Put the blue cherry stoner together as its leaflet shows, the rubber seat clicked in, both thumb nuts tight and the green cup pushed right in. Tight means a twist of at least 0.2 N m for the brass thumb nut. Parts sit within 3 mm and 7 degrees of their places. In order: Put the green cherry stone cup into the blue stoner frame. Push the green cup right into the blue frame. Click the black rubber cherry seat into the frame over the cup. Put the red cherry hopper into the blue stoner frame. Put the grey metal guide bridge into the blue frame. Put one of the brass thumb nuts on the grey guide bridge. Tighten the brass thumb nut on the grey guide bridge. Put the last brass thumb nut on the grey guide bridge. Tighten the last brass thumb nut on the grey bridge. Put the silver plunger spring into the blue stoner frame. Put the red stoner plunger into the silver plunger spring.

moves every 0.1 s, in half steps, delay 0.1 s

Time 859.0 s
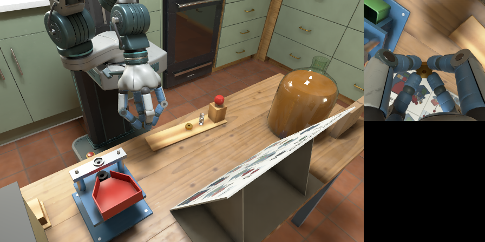C542 R476610371514589456582514555020t500481656i519500656m500519656r481500656e427514438

R430458406460440538500
R428464403479442544500
R429470397505442549500
R431478398521442549500
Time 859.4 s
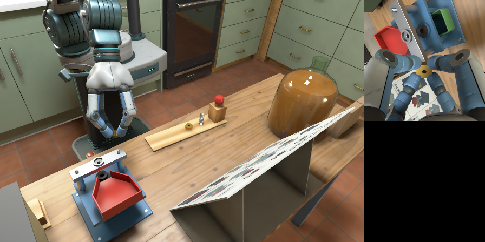C542 R463602354508587452549539578020t500481656i519500656m500519656r481500656e424514436

R434488402526444541500
R444504421521452529500e499522439
R460524443514466518500
R476528467507480509500
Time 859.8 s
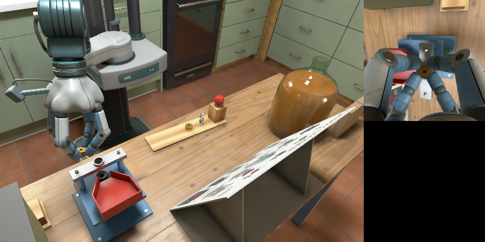C542 R450603338502595468511531594020t500481656i519500656m500519656r481500656e427519420

R494516483
hold
R502502498
hold
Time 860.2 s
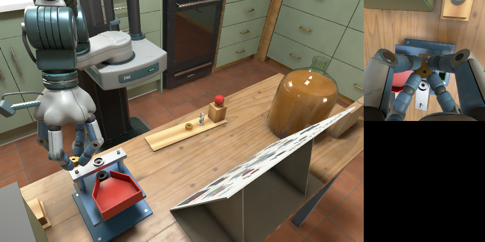C542 R449605336502595469507531595020t500481656i519500656m500519656r481500656e427520418

hold
hold
R502506496500488504500
R503510494499476508500
R503512494499482506500
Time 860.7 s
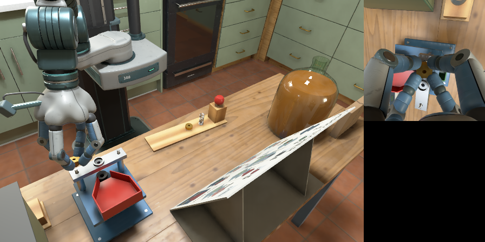C542 R449605336502595469502531595020t500481656i519500656m500519656r481500656e427520418

R502512496
R502512498
R502512498502500500500
R501508492506498501500
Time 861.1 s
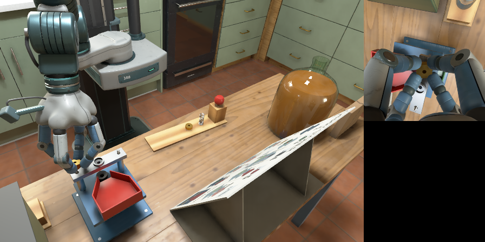C542 R449607336502595469496531595020t500481656i519500656m500519656r481500656e428521417

R502506486514498502500
R504504484528500503500
R504504484538502502500
R501506488536500502500t500508496i485499492r515499492
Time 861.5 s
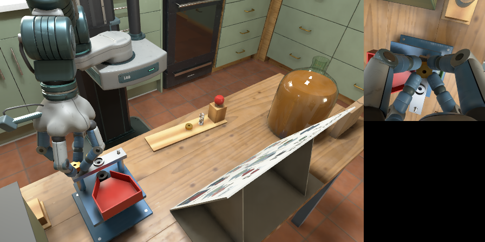C542 R449608335501599483495517598020t500481656i519500656m500519656r481500656e431525407

R501510492528500501500
R503508494516500502500
hold
hold
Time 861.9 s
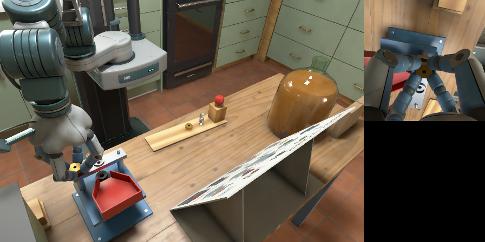C542 R449609334500600500495500600020t500480656i519500656m500519656r481500656e433530400

R502504496500546500500t500510495i482499490m500482490r518499490
R502504496500594500500t500515492i476499485m500475485r525499485
R502504498500616500500i475499485r526499485
R502504498500616500500i475499485m500474484r525499485
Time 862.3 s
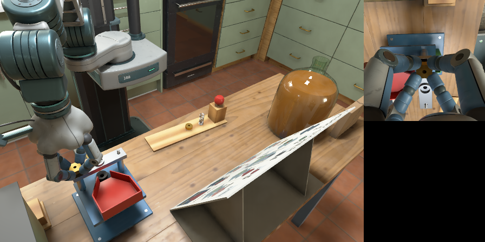C542 R449609334500600500547500588019t500481656i519500656m500519656r481500656e434529400

R502504498500616500500i475499485r526499485e490488515
R500504496500616500500i475499485r526499485
R500504498500616500500i475499485m500475485r526499485
R502504498500618500500
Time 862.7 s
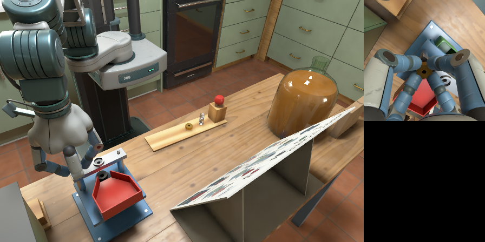C542 R449609334500600500594500534019t500481656i519500656m500519656r481500656e435528400

R500504498502618500500
R500504498502616500500
R500504498502616500500i475499485r526499484
R500504498500616500500
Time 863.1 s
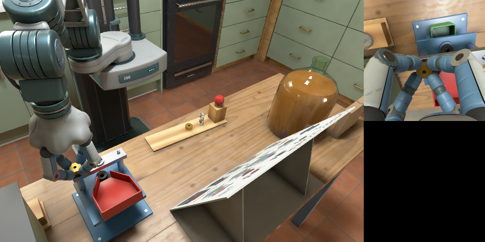C542 R449609334500600500582500443019t500481656i519500656m500519656r481500656e437526400

R500504498500616500500
R500504498500618500500e494486515
R500504498500618500500
R500504498500616500500i475499485r526499485
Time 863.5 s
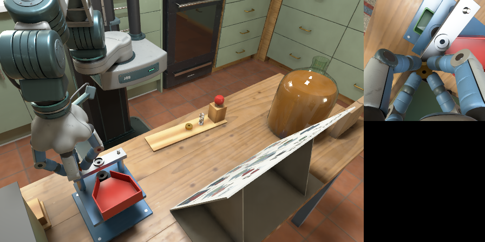C542 R449609334500600499522499402019t500481656i519500656m500519656r481500656e439525400

R500504498502616500500i475499485r526499485
R498504498502616500500i475499485r526499485
R498504498500616500500i475499485r526499485
R500504498500616500500i474499485r525499485
